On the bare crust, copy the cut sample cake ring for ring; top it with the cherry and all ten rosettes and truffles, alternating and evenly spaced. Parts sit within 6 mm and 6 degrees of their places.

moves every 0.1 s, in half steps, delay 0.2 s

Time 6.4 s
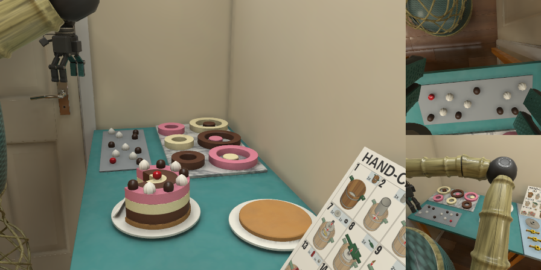C518 R386556567501600501517499599112e431490456

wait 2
R502500498 B500500501
B500500503
R502500498 B500500504
R502500498500502500500 B500500505
R503500496 B500500506
R505500495500502500500 B500500508
R507500493500502500500 B500500509
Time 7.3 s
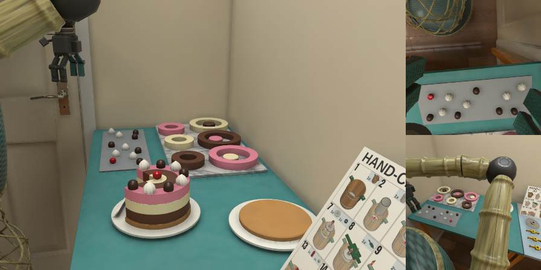C518 R386556567500600501517499599112e432490457

R507500493500502500500 B500500510
R508498491500504500500 B500500511
R510498490500504500500 B500500512
R512500490500504500500 B500500513
R514500489500504500500 B500500514
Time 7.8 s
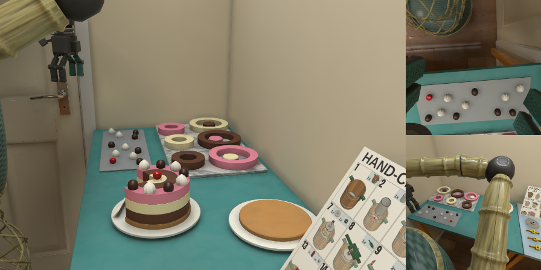C518 R385556568500600501516499599112e434490458

R515500487500506500500 B500500515
R515500485500506500500 B500500516
R515500485500506500500 B500500517
R517500485500506500500 B500500518
R519500485498506500500 B500500519
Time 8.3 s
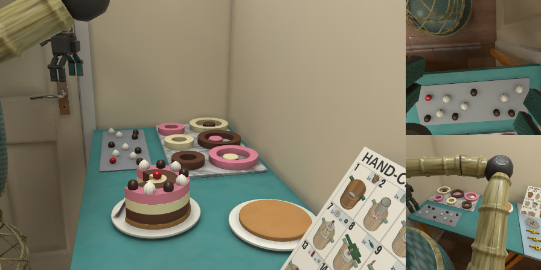C518 R384556569500600501515499599112e437490460

R522500484498506500500 B500500520
R522500482500508500500 B500500520
R522500480500508500500 B500500521
R523498478500508500500 B500500522
R522498480500508500500 B500500522
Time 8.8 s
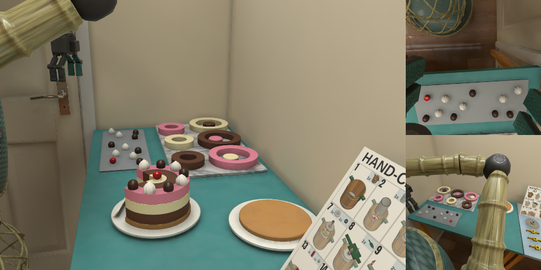C518 R383556569500600501514499599112e440490464

R524500480500508500500 B500500523
R525500478500508500500 B500500523
R527500477500510498500 B500500523
R527500477498510498500 B500500524
R527500477498508500500 B500500525
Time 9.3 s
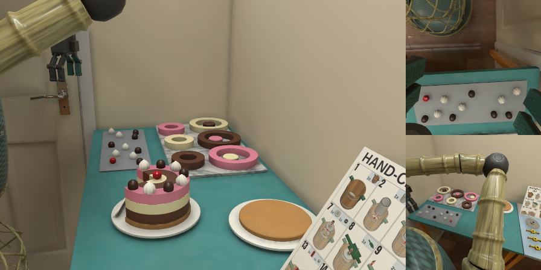C518 R383556570500600501513499599112e444489466

R527500479500508500500 B500500525
R527500477500510500500 B500500525
R527498475500510500500 B500500525
R527498475500510500500 B500500525
R529500477500510500500 B500500525
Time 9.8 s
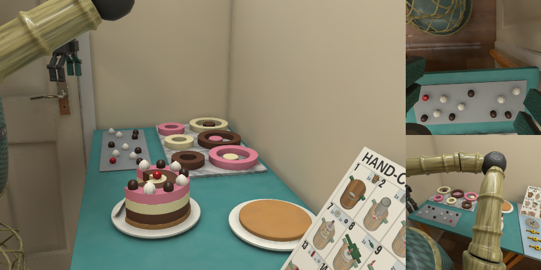C518 R382556570501600501513499599112e449489470

R529500477500510500500 B500500524
R529500475498510500500 B500500524
R527500475498510500500 B500500525
R527500477500510500500 B500500525
R527498477500508500500 B500500524
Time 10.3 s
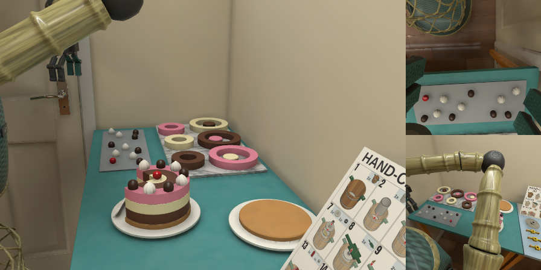C518 R382556570500600501513499599112e453489473

R529498477500508500500 B500500523
R527500477500510500500 B500500523
R527500477500510500500 B500500522
R527500477498510500500 B500500522
R527500479498508500500 B500500522
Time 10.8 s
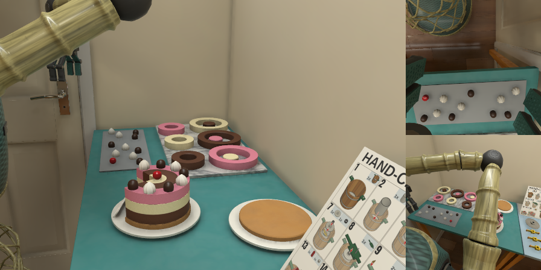C518 R382556570500600501513499599112e458489476

R524500480500508500500 B500500521
R523500478500508500500 B500500520
R523500478500508498500 B500500519
R524498480500508498500 B500500518
R522498482498508500500 B500500517
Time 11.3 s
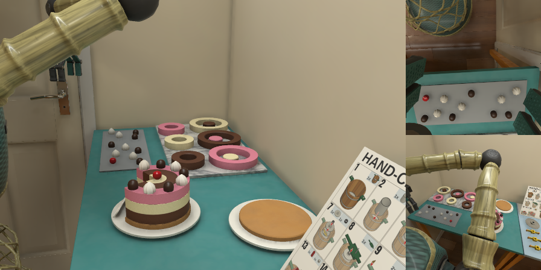C518 R383556570500600501513499599112e461489479

R520500481498508500500 B500500517
R520502483500506500500 B500500516
R519500485500506500500 B500500514
R517500485500506500500 B500500513
R515500485500506500500 B500500513
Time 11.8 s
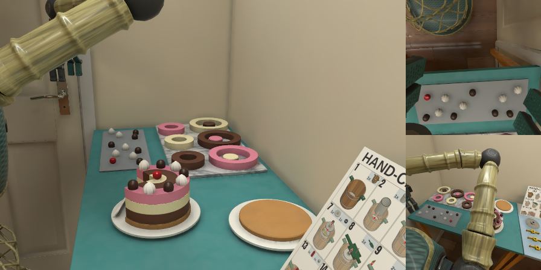C518 R383556569501600501513499599112e464490480

R515500487500506500500 B500500512
R514498489500506500500 B500500510
R513500488 B500500509
R513500488500504500500 B500500508
R510500492 B500500507
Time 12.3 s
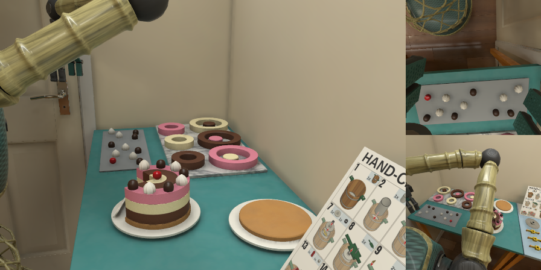C518 R384556569500600501514499599112e466490481

R509498494498504500500 B500500506
R507500493 B500500504
R505500495500502500500 B500500503
R505500495
R505500497500502500500
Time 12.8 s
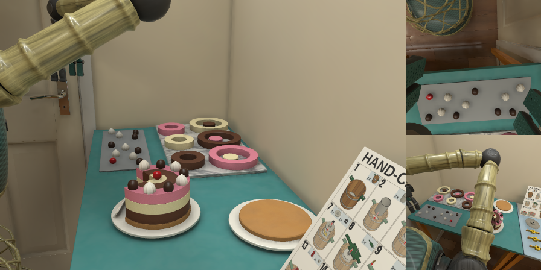C518 R385556568500600500515500599112e467490481

R503500496
hold
hold
R500500500
hold
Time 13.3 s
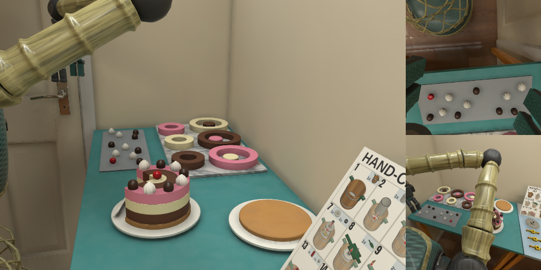C518 R386556567500600501516499599112e468490480

hold
R502500500
R511504504500506500500
R523510507500514500460
R541516510500522500460
R554520515500530500460
R562522516500534500460
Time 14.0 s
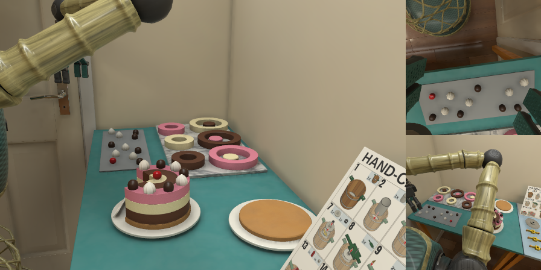C518 R391558569500600500526499597096e469491478

R566524517500536500471
R568526517500536498500
R568526517500536498500
R566524519500536498500e511516484
R566524519500536500500
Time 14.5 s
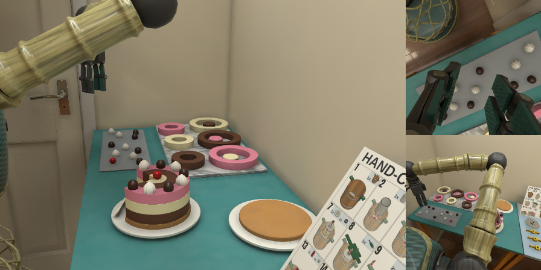C518 R409565573500600500556500583043e472494472

R568524517500536500500
R566524517500536498500
R566524517500536498500
R566526519500536498500
R566526517500536498500
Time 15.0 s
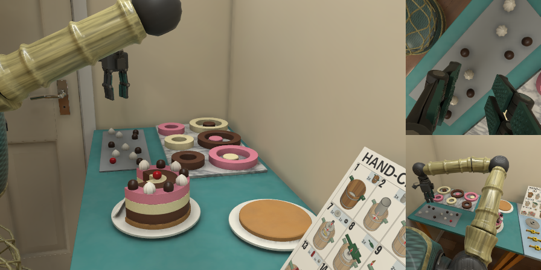C518 R428572578500600499581500559043e474498469

R566526517500538498500
R566524517502538498500e509518498
R568524519502536500500
R568524519500536500500
R566526517500536498500
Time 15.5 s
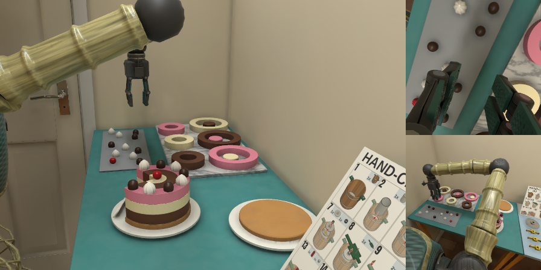C518 R446579583500600500596500527043e476502468

R566526517500536498500
R568524517500536498500
R568524519500536498500
R566524519500536498500
R564524519500536500500
